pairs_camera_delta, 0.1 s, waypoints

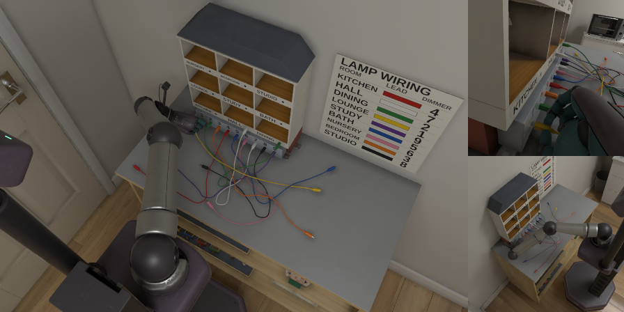R -131 -126 1623, 45 15 88, 83 30 -48, 0, tips 17 36 106, 19 56 109, 7 45 62, -10 43 56, -22 41 51. Base. Camera 1327, -5 -52 -85

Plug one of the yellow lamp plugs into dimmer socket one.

position x=+5 y=-10 z=+4 rotation rx=+0.1 ry=+0.0 rz=-0.1 thumb thumb_x=+3 thumb_y=+18 thumb_z=-12 index index_x=+4 index_y=-18 index_z=-13 middle middle_x=+0 middle_y=-1 middle_z=+1 ring ring_x=+0 ring_y=-1 ring_z=+0 little little_x=+1 little_y=-1 little_z=+1 | base forward=+0 left=+0 turn_left=+0.0
